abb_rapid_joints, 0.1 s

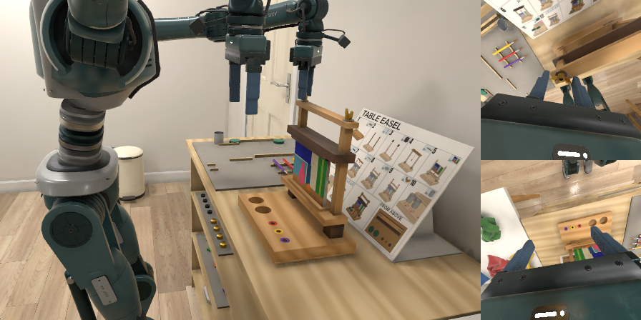R joints -12 125 25 134 122 -74 51, 302 -265 353, 0 0 -100, 0 100 0, 110. L joints 95 -2 -82 55 -91 100 18, 536 -40 331, 1 1 -100, -63 -78 -2, 44. Torso joints 484. Base. Camera 107 -951 483, 26 91 -33, 96 -26 4
T_ROB_R: MoveAbsJ [-11.7,124.8,24.5,134.2,121.8,-73.6,50.7], vmax, fine, tool0;
T_ROB_R: g_MoveTo 110.0;
T_ROB_L: MoveAbsJ [95.1,-2.5,-81.8,54.6,-91.5,99.8,18.4], vmax, fine, tool0;
T_ROB_L: g_MoveTo 43.5;
Set_torso [484.4];
Set_base [0.0,0.0,0.0];

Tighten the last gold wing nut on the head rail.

T_ROB_L: MoveAbsJ [95.1,-2.5,-81.8,54.6,-91.5,99.7,18.2], vmax, fine, tool0;
